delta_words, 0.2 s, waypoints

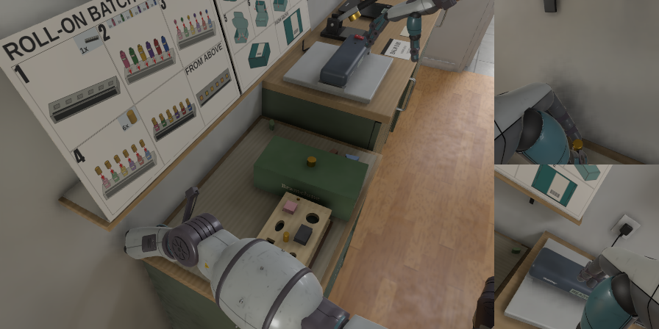R 426 499 989, -3 100 2, -78 -4 63, 119, tips 21 -14 152, 30 130 154, 6 130 155. L -248 745 482, -11 86 51, 99 2 17, 4, tips 21 -40 153, 24 -75 155, 9 -54 93. Camera 783, -1 70 71, 100 2 0

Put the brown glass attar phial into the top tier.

R right 0t500500500i500500500m500500500 L close 3t500499500i500501500m500500500
